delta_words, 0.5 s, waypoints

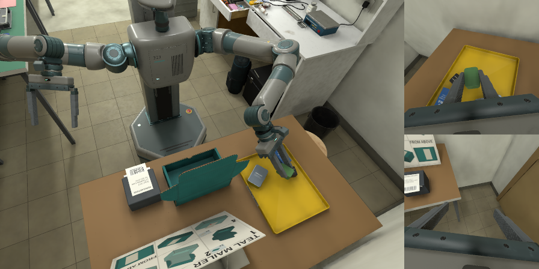R -484 698 510, -2 73 -68, -100 -1 2, 128. L 376 791 398, 57 70 -43, -60 0 -80, 39. Base. Camera 897, 5 82 57, 100 -7 0

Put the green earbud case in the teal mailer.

R right 0 tipaway 0 L left 169 up 55 away 57 cw 17 close 12 B500500500
